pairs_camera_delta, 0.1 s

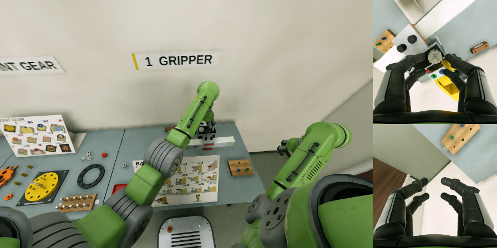R 489 143 601, 24 43 87, -71 -53 46, 24, tips 19 -20 147, 18 20 147, -18 20 147, -18 -20 146. L 94 14 713, 3 59 81, -85 -41 33, 39, tips 19 27 146, 18 -28 147, -18 -27 146, -18 27 147. Base. Camera 1613, 0 -66 -76

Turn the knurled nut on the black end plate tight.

R: position x=+0 y=+0 z=+0 rotation rx=+0.0 ry=+0.0 rz=+0.0 grip=+1 thumb thumb_x=+0 thumb_y=+0 thumb_z=+0 index index_x=+0 index_y=+1 index_z=+0 middle middle_x=+0 middle_y=-1 middle_z=+0 ring ring_x=+0 ring_y=+1 ring_z=+0 | L: position x=-8 y=-2 z=+2 rotation rx=+0.4 ry=-18.3 rz=-22.5 grip=-1 index index_x=+0 index_y=+0 index_z=+0 middle middle_x=+0 middle_y=+0 middle_z=+0 ring ring_x=+0 ring_y=+0 ring_z=+0 | base forward=+0 left=+0 turn_left=+0.0
